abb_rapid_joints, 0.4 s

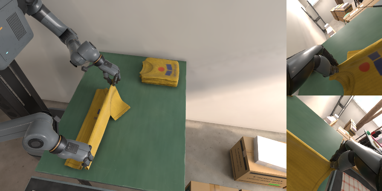R joints -2 54 -6 112 39 -62 24, 542 -398 117, 1 0 -100, 100 0 1, 0, tips 16 38 124, 24 50 125, 6 50 126, -13 48 121. L joints 26 17 -46 105 1 -86 56, 554 18 117, 0 -1 -100, -100 -1 0, 0, tips 17 -36 124, 24 -51 125, 6 -52 125, -13 -48 121. Torso joints 665. Base. Camera 799 -641 858, -7 62 -78, 99 14 2
T_ROB_R: MoveAbsJ [-2.3,54.2,-5.8,112.4,39.4,-61.7,23.7], vmax, fine, tool0;
T_ROB_R: g_MoveTo 0.0;
T_ROB_R: Set_thumb [15.6,37.6,124.0];
T_ROB_R: Set_index [23.7,49.8,124.7];
T_ROB_R: Set_middle [5.6,50.3,126.0];
T_ROB_R: Set_ring [-12.6,47.8,120.8];
T_ROB_L: MoveAbsJ [25.7,17.4,-45.8,105.2,0.8,-86.2,55.9], vmax, fine, tool0;
T_ROB_L: g_MoveTo 0.0;
T_ROB_L: Set_thumb [16.5,-35.9,124.0];
T_ROB_L: Set_index [23.8,-51.4,125.2];
T_ROB_L: Set_middle [5.6,-52.4,125.4];
T_ROB_L: Set_ring [-12.6,-47.6,121.0];
Set_torso [664.6];
Set_base [0.0,0.0,0.0];

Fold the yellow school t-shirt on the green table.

T_ROB_R: MoveAbsJ [-7.7,56.1,-0.7,119.1,41.3,-64.1,24.6], vmax, fine, tool0;
T_ROB_R: Set_thumb [23.5,79.8,99.9];
T_ROB_R: Set_index [21.8,24.3,111.0];
T_ROB_R: Set_middle [5.6,34.6,117.2];
T_ROB_R: Set_ring [-13.2,48.5,120.8];
T_ROB_L: MoveAbsJ [24.4,17.5,-45.7,111.7,0.3,-92.2,55.4], vmax, fine, tool0;
T_ROB_L: Set_thumb [23.5,-78.2,100.5];
T_ROB_L: Set_index [21.8,-24.4,111.2];
T_ROB_L: Set_middle [5.6,-38.3,117.9];
T_ROB_L: Set_ring [-12.3,-47.0,120.7];
